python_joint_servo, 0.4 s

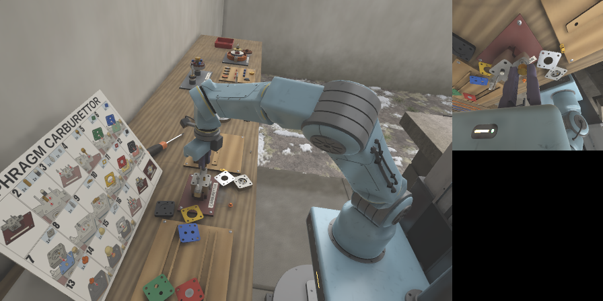R joints -38 41 -69 101 18 81 138, 545 -48 91, -1 0 -100, -41 -91 0, 15. Torso joints 432. Camera 453 536 579, 5 -80 -60, -99 -12 8
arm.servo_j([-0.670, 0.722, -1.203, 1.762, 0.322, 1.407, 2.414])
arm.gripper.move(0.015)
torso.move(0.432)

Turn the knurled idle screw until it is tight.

arm.servo_j([-0.712, 0.796, -1.314, 1.770, 0.383, 1.483, 2.691])
arm.gripper.move(0.008)
